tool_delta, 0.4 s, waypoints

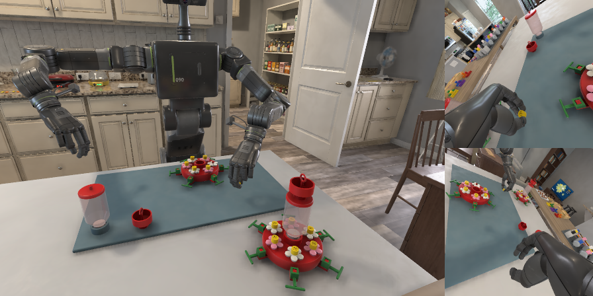R -434 297 650, 0 100 1, 89 0 -46, 24, tips 15 27 125, 23 66 125, 6 67 125, -10 40 66, -22 39 60. L 59 396 647, 0 100 0, 52 0 85, 7, tips 14 -35 125, 24 -57 125, 6 -56 125, -10 -40 59, -21 -40 54. Base. Camera 462, 1 39 92, 100 -2 0

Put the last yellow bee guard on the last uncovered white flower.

R500500500500500500501t500500500i501500500m500500500r500500500l500500499 L586550480499501499493t502490497i499505498m500504498r500499499l500500499 B500500500
